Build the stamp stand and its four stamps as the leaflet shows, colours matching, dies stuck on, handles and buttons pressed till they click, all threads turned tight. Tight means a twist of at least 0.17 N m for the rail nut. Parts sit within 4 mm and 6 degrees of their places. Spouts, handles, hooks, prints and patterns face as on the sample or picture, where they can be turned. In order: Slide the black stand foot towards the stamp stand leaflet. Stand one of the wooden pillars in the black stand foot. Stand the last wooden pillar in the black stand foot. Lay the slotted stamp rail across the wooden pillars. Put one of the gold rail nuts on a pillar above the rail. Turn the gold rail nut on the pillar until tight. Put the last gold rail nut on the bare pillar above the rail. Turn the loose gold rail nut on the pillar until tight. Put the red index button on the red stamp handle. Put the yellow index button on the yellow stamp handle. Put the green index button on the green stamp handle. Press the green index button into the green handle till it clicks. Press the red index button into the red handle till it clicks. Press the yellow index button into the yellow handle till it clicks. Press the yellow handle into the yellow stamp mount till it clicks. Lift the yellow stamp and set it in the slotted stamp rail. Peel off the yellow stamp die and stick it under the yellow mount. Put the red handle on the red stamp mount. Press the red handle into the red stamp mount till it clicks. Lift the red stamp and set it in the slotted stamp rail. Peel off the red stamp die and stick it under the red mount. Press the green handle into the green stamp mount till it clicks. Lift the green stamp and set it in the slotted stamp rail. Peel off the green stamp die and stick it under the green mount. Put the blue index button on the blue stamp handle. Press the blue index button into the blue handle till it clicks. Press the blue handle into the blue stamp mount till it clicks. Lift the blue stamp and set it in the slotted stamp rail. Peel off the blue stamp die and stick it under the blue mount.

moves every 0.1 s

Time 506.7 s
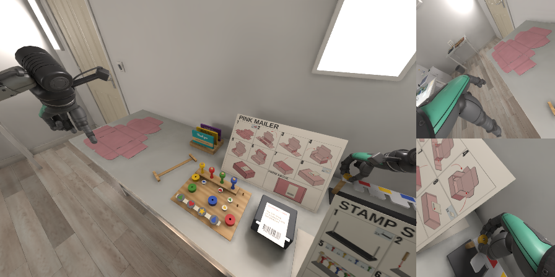C536 R633611339500600500505500600016t515532624i524564625m506563625r490540565l478539558e623542234 L400561340500600501584501445096t515512623i524394624m506393625r490460566l479461559e373533258 E509531

Rt503523491i498489496m499488495r500500497l501500497
Rt502523491i498488496m500488495r500500497
Rr500500497l501501498
Rr500500497l501501498
hold
R500499500500499500500r500501497l500500498
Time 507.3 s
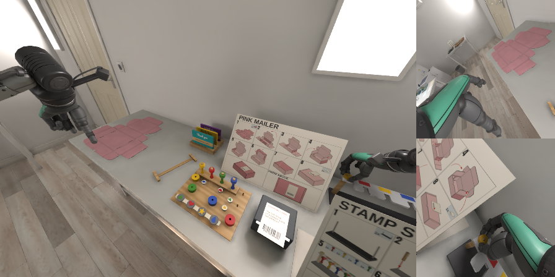C536 R633611339500600500505500600015t515533624i524563625m506563625r490540560l479540554e623542233 L400561340500600501584501445096t515512623i524394624m506393625r490460566l479461559e373533258 E509531

hold
R500499500500504500500r500501497l500500498
R499499500500511500500
R499499500500516500500
R500500500500517500500r500501499l500501499
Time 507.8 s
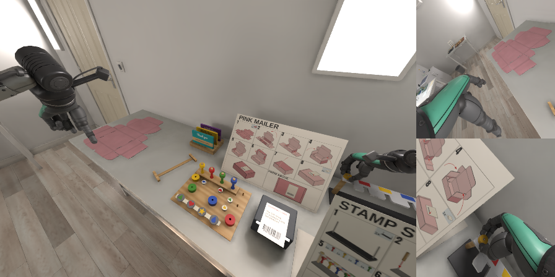C536 R633611339500600500517500598015t513533624i525563625m506563625r490541557l479540552e623542233 L400561340500600501584501445096t515512623i524394624m506393625r490460566l479461559e373533258 E509531

R500500500500518500500
R500499500500518501500t506525490m499487494r499501499
R500499501500518501500t508528488i497487495m499485493r499501499
R501499501500518500500t510531486i497485494m499483492
R501499501500518500500t512532485i496485494m500483492
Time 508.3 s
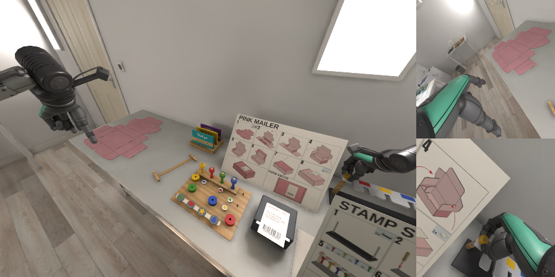C536 R633611339500600500547500588014t509533623i525562624m506563625r490543556l478541551e623542234 L400561340500600501584501445096t515512623i524394624m506393625r490460566l479461559e373533258 E509531

R500499501500518500500e498497509
R500499501499519500500t514532485m499483492
R500499500499519500500
R499500500500518500500t516533485
R500500500500518500500t518533485i498486495
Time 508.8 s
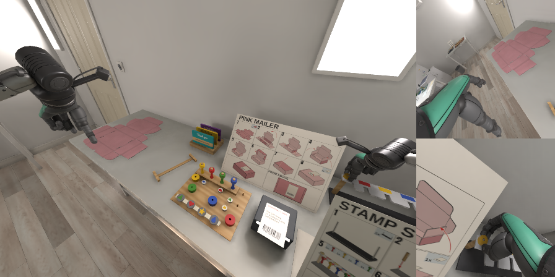C536 R633611339500600500573500568012t506534623i523561624m506562625r490543556l478541551e622541238 L400561340500600501584501445096t515512623i524394624m506393625r490460566l479461559e373533258 E509532

R499499500500515501500
Rt520533484i497485494
hold
Rt522532485i496484494
hold
Rt512517495i497492498m499492497
Rt499500500i499500500m500500501
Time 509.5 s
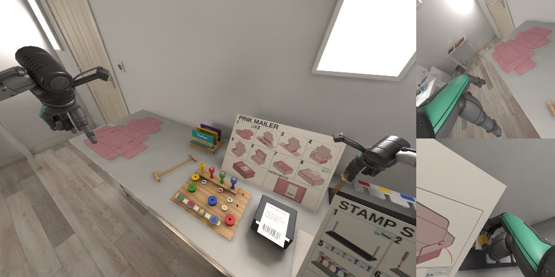C536 R633611339500600501581500559012t506535623i525562625m506561625r490543556l478541551e621542241 L400561340500600501584501445096t515512623i524394624m506393625r490460566l479461559e373533258 E509531

Rt500499500i500501500m500501500
R499500501t501499500i500502500m501502500
Rt502499499m500502499
Rt502498500i500502500m500503500
Rt506489501i500508500m500509500r500500503l500500502
